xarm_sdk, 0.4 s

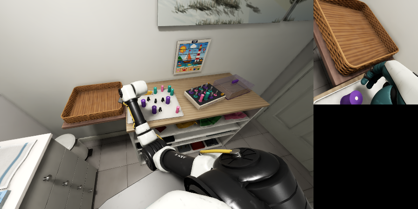R 589 -128 99, 0 1 -100, 95 30 0, 40, tips 15 19 124, 24 74 125, 6 74 125, -10 41 66, -22 39 60. Base. Head -29 46. Camera 69 -41 641, 60 -33 -73, -48 -88 1
arm.set_servo_cartesian([588.8, -128.1, 98.8, 180.0, -0.3, 107.6])
arm.set_gripper_position(358)
arm.move_thumb(14.8, 19.0, 124.2)
arm.move_index(23.6, 74.5, 125.2)
arm.move_middle(6.5, 74.4, 125.3)
arm.move_ring(-10.1, 40.5, 66.2)
arm.move_little(-21.7, 38.8, 59.9)
base.move(0.0, 0.0, 0.0)
head.move(-28.6, 45.8)

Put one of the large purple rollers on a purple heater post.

arm.set_servo_cartesian([589.2, -127.6, 62.0, 180.0, -0.3, 107.6])
arm.set_gripper_position(409)
arm.move_thumb(14.8, 16.0, 124.2)
arm.move_index(23.6, 77.2, 125.1)
arm.move_middle(6.4, 77.2, 125.3)
arm.move_ring(-10.2, 40.8, 65.9)
arm.move_little(-21.2, 38.8, 59.5)
base.move(0.0, 0.1, 0.0)
